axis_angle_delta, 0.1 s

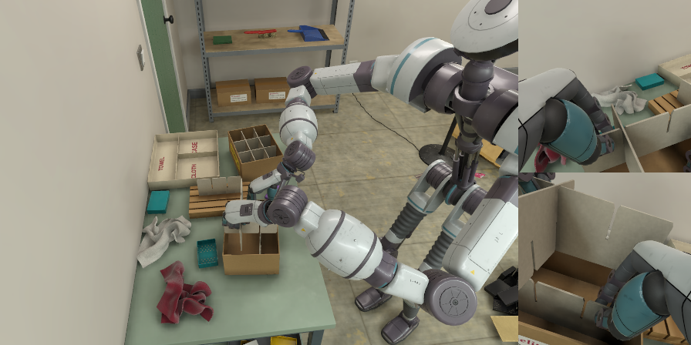R 616 -273 100, 22 21 -95, 84 -54 8, 0, tips 22 48 152, 31 65 154, 6 66 154. L 741 -179 221, -13 -39 -91, -86 50 -9, 0, tips 22 -49 153, 29 -67 155, 7 -66 155. Base. Camera 1051 493 1084, -36 -65 -67, -87 50 -1

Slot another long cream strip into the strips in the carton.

right position: 0.0 0.0 -0.1; thumb: 0.3 2.2 -0.9; index: -0.1 -1.4 -0.6; middle: 0.0 -0.8 -0.4
left position: 0.0 0.0 -0.3; rotation: 0.12 0.98 -0.18 0.1; thumb: 0.2 -2.3 -0.9; index: 0.0 1.5 -0.6; middle: 0.0 0.9 -0.4
base: 0.0 0.0 0.0
